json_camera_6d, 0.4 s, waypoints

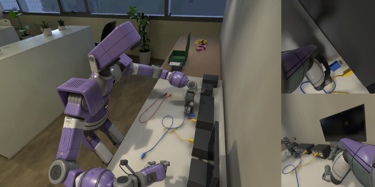R 81 316 729, 23 4 97, 96 -18 -22, 9, tips 17 30 107, 18 64 108, 6 44 74, -10 40 67. L 337 155 1120, -35 77 -53, -17 -61 -77, 0, tips 16 -37 107, 19 -51 109, 6 -44 63, -10 -43 56. Base. Camera 817, -6 -82 -57
{"right": {"position": [0.081, 0.316, 0.729], "rotation": [-0.161, -0.983, 0.082, 0.960, -0.176, -0.216], "gripper": 0.009, "thumb": [0.017, 0.030, 0.107], "index": [0.018, 0.064, 0.108], "middle": [0.006, 0.044, 0.074], "ring": [-0.010, 0.040, 0.067]}, "left": {"position": [0.337, 0.155, 1.120], "rotation": [0.921, 0.178, -0.347, -0.174, -0.609, -0.774], "gripper": 0.000, "thumb": [0.016, -0.037, 0.107], "index": [0.019, -0.051, 0.109], "middle": [0.006, -0.044, 0.063], "ring": [-0.010, -0.043, 0.056]}, "base": [0.000, 0.000, 0.000]}

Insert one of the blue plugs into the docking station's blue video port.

{"right": {"position": [0.081, 0.316, 0.729], "rotation": [-0.161, -0.984, 0.082, 0.960, -0.176, -0.216], "gripper": 0.009, "thumb": [0.017, 0.030, 0.107], "index": [0.017, 0.064, 0.108], "middle": [0.006, 0.044, 0.074], "ring": [-0.010, 0.040, 0.067]}, "left": {"position": [0.350, 0.158, 1.116], "rotation": [0.918, 0.179, -0.353, -0.191, -0.582, -0.791], "gripper": 0.000, "thumb": [0.020, -0.056, 0.094], "index": [0.023, -0.033, 0.093], "middle": [0.006, -0.044, 0.063], "ring": [-0.010, -0.043, 0.056]}, "base": [0.000, 0.000, 0.000]}
